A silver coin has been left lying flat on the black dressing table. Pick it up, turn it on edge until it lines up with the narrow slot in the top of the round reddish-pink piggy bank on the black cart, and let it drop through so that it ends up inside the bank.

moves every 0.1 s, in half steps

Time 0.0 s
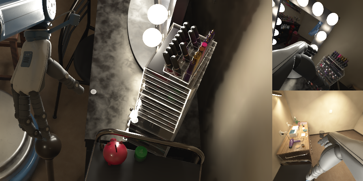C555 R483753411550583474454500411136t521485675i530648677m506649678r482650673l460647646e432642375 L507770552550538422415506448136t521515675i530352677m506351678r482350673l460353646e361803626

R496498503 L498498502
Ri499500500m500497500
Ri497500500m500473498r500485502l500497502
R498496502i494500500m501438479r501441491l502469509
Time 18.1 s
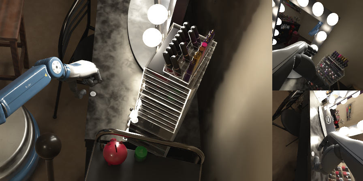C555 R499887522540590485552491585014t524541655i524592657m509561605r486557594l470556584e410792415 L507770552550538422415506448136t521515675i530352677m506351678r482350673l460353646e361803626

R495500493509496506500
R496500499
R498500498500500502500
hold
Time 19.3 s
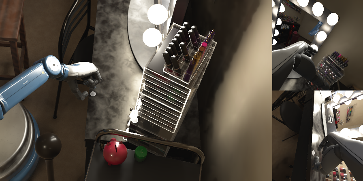C555 R503890522552581473553495585014t524541655i524592657m509561605r486557594l470556584e406797423 L507770552550538422415506448136t521515675i530352677m506351678r482350673l460353646e361803626

R508522509473504472500
R503522506475504474500
R499518504482502481500
R496512503487500486500
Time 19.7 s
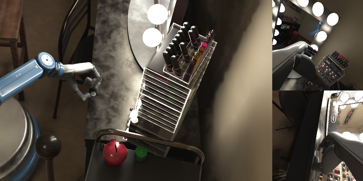C555 R505894523563566460554499584014t524541655i524592657m509561605r486557594l470556584e401802435 L507770552550538422415506448136t521515675i530352677m506351678r482350673l460353646e361803626

R498504500
hold
hold
hold
R498500500
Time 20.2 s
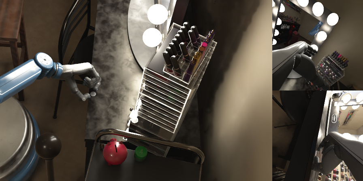C555 R505894523565563458554499584014t524541655i524592657m509561605r486557594l470556584e400803437 L507770552550538422415506448136t521515675i530352677m506351678r482350673l460353646e361803626

R498502500
R498502500
R498504498
hold
hold
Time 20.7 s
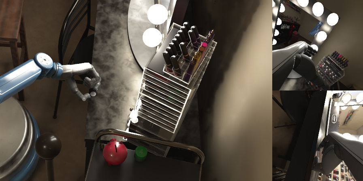C555 R505895523566563458554499584014t524541655i524592657m509561605r486557594l470556584e400803437 L507770552550538422415506448136t521515675i530352677m506351678r482350673l460353646e361803626

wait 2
Rt501503500i501496500
R500502498t501505500i501495500
Ri501494500
Ri500494500
Rt500502500i500494500
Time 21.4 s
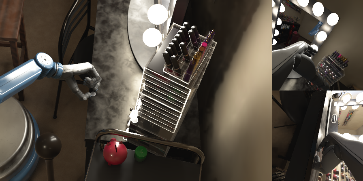C555 R505895523566563458554499584008t524545655i525588657m509561605r486557594l470556584e400803437 L507770552550538422415506448136t521515675i530352677m506351678r482350673l460353646e361803626

Rt500502500i501494500
Rt500503500i501494499
Rt500503500i501494499
Rt500504500i501494499
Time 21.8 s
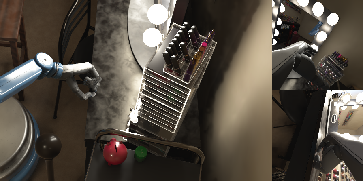C555 R505894523566563458554499584003t524548655i525584657m509561605r486557594l470556584e400803437 L507770552550538422415506448136t521515675i530352677m506351678r482350673l460353646e361803626

Rt500500499i500498499
Rt501502498i501496497m500501497r500501497l500500498
Rt501503498i501495497m500500495r500500496l500500496
Rr500500496l501500496
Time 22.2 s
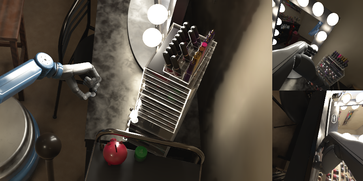C555 R505895523566563458554499584004t524548654i525584657m509562602r486557591l470556582e400803437 L507770552550538422415506448136t521515675i530352677m506351678r482350673l460353646e361803626

Rm500500495r500500496l501501496
Rm500500496r500500496l501501497
Rm500500496r500501496l500501497
Rm500500496r500501496l500501497
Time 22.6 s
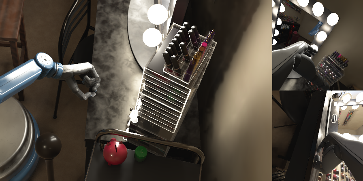C555 R505895523566563458554499584004t524548654i525584657m509562597r486557587l470557578e400803437 L507770552550538422415506448136t521515675i530352677m506351678r482350673l460353646e361803626

R498498498
R498496498m500501497r499501497l500501497
R497492496
R497484496i500497499r499502499l500500499
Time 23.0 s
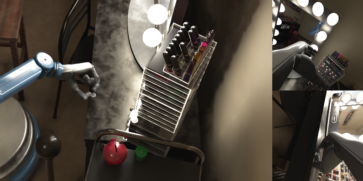C555 R505894523565563458554499584000t525550654i526580655m509562593r486558583l469558574e400803437 L507770552550538422415506448136t521515675i530352677m506351678r482350673l460353646e361803626

R498476498t500501500i500499500m500500501r500501501l501499502
R498470500504506499500m500500502r500501502
R500474500506508499500t500501501i500499501m500499513r500498511l501497510
R500484500t499504501i500497501r500498510
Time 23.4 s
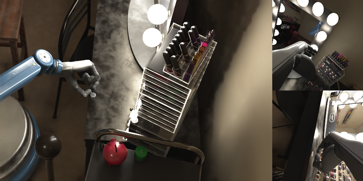C555 R505889523564564458557497582000t525551654i526580656m509562596r486558586l470557578e399803435 L507770552550538422415506448136t521515675i530352677m506351678r482350673l460353646e361803626

R500494498502502498500i500496501
Rt500505500i501495500
Rt500504500
Rt500504500
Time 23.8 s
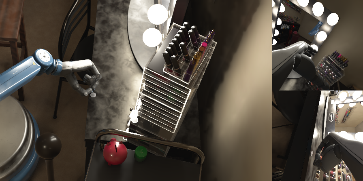C555 R505889523564564458557496582000t524556655i527575657m509561605r486557594l470555585e399803435 L507770552550538422415506448136t521515675i530352677m506351678r482350673l460353646e361803626

Rt500498500i499504500
R500502498t500493500i498508500
R499504496498498500500t500490501i498510499
R501506496498496500500t500489500i498511499
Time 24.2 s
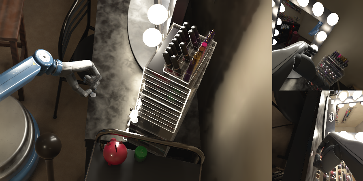C555 R505889523564564458557497582000t524551655i525583657m509562605r486557594l470555585e399803435 L507770552550538422415506448136t521515675i530352677m506351678r482350673l460353646e361803626

R501506496498496500500t500490501i499509500
R501506496498498500500t500494499
R499506496498498500500
R500504498498498500500i500501500
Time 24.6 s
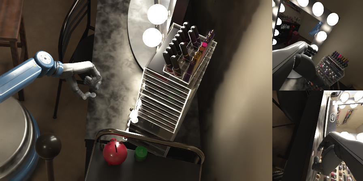C555 R506891522565563458555498583014t524542655i525591657m509562605r486557594l470555585e400802435 L507770552550538422415506448136t521515675i530352677m506351678r482350673l460353646e361803626

R500502498
R500500498
hold
hold
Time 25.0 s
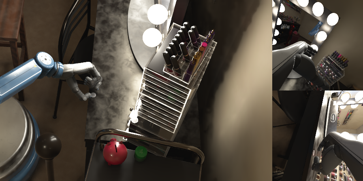C555 R506892522565563458555499584014t524541654i525592657m509562605r486557594l470555585e400802435 L507770552550538422415506448136t521515675i530352677m506351678r482350673l460353646e361803626

hold
hold
R498504500
R498508500500498500500
R498510500
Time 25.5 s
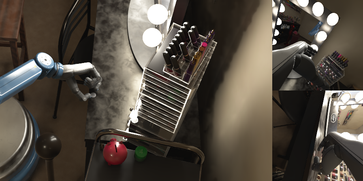C555 R506893522566563459554499584014t524541654i525592657m509562605r486557594l470555585e400802435 L507770552550538422415506448136t521515675i530352677m506351678r482350673l460353646e361803626

R498508498
R498508498
hold
hold
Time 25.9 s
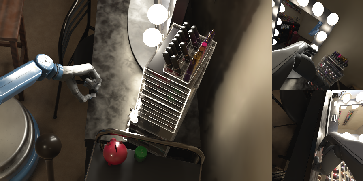C555 R506894522566563459554499584014t524541654i525592657m509562605r486557594l470555585e400803436 L507770552550538422415506448136t521515675i530352677m506351678r482350673l460353646e361803626

hold
R498500498
R498502498
R498504500
R500502500
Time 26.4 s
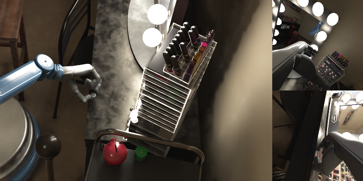C555 R506895522566563459554499584014t523541654i525591656m509562605r486557594l470555585e400803436 L507770552550538422415506448136t521515675i530352677m506351678r482350673l460353646e361803626

R498504500
hold
R498502498t501500501
Rt502500501
Ri500501501
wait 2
Rt501503500i500497500
Rt501505500i500495500
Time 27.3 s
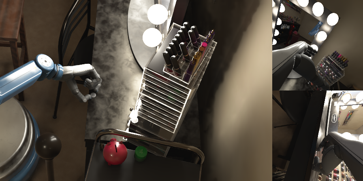C555 R506895522566563459554499584013t523542655i525591657m509562605r486557594l470555585e400803436 L507770552550538422415506448136t521515675i530352677m506351678r482350673l460353646e361803626

hold
Ri501495500
Rt501502500i501495500
Rt501502500i501495500
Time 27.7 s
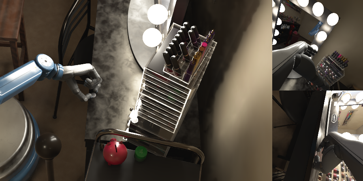C555 R506895522566563459554499584007t524546655i525587657m509561605r486557594l470555585e400803436 L507770552550538422415506448136t521515675i530352677m506351678r482350673l460353646e361803626

Rt501503500i501494500
R497504496498500500500t500503500
Rt500504500i500494500
R497504494t500500499i500498499
Rt501502498i501496498m500500497r500500498l500501498
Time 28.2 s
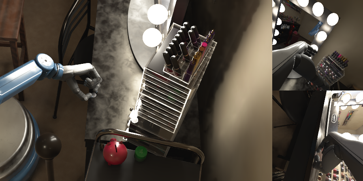C555 R506894522566563459554499584004t524548655i525584658m509561605r486557594l470555585e400803437 L507770552550538422415506448136t521515675i530352677m506351678r482350673l460353646e361803626

Rt501503498i501496497m500499495r500500496l501501496
R497502496t501504499i501495498r500500496
Rm500500495r500500496l501501496
Rm500500495r500500496l501501496
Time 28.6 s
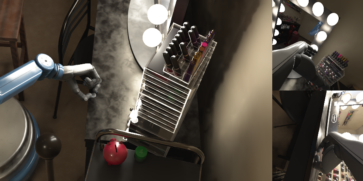C555 R506894522566563458554499584003t524548655i525584657m509561600r486557589l470556580e400803437 L507770552550538422415506448136t521515675i530352677m506351678r482350673l460353646e361803626

Rr500501496
Rm500500496r500501496l500501497
R498498498
R498496498m500501497r500501497l500501497
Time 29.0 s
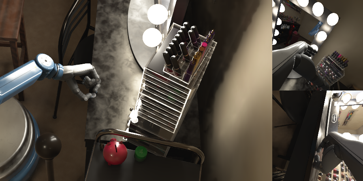C555 R506894522566563458554499584003t524548655i525584657m509561594r486558584l470558576e400803436 L507770552550538422415506448136t521515675i530352677m506351678r482350673l460353646e361803626

R497492496
R499484496t500503499i500497499m500502499r499502498l500500499
R500474498500502500500i500499500m500501501r499501501l500500501
R500470498504506499500i500499500m500500503r500500502l501499502
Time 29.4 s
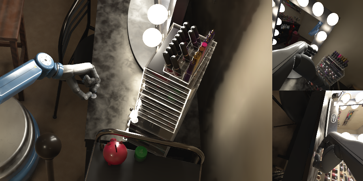C555 R506892522565563458554500584000t525551654i526580656m509563593r486559582l469558575e400802435 L507770552550538422415506448136t521515675i530352677m506351678r482350673l460353646e361803626

R498468500508510499500t500501501i500498501m499499513r500498511l501497510
R498478498508508497500t500504501i501496501
Rt500505501i501496501
R500498498t500505500i501495500
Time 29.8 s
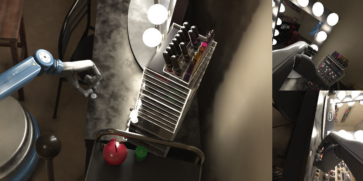C555 R506888521564564458558495581000t525554655i527577657m509561605r486557593l470555584e398802434 L507770552550538422415506448136t521515675i530352677m506351678r482350673l460353646e361803626

R500498500t500504500
R498500498t500498500i499504500
R498504498500498500500t500494500i499508499
R499508496498496500500t500490500i498511499
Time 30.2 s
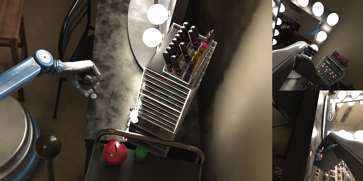C555 R506888521564564458558495581000t525554655i526579657m508562606r486558593l470555584e398803434 L507770552550538422415506448136t521515675i530352677m506351678r482350673l460353646e361803626

R501508496496496501500t500489500i498511499
R501510496496496501500t499491500i498509500
R502508498498494500500t500494500i499506500
R502508498
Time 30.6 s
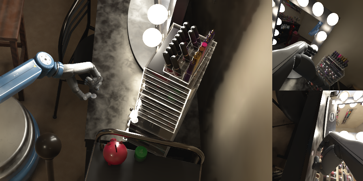C555 R506890521565563459555498583013t524542655i525591657m509562606r486558593l470555584e399802434 L507770552550538422415506448136t521515675i530352677m506351678r482350673l460353646e361803626

R499506496498496500500
R500504498
R500502498
hold
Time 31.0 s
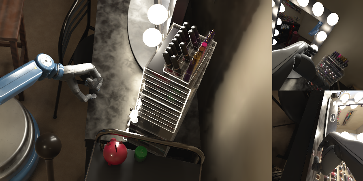C555 R507891520566563459554499584015t524541655i525592656m508562606r486558593l470555584e399802434 L507770552550538422415506448136t521515675i530352677m506351678r482350673l460353646e361803626

R498500498
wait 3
R498502500500498500500
R498508500
R498510498
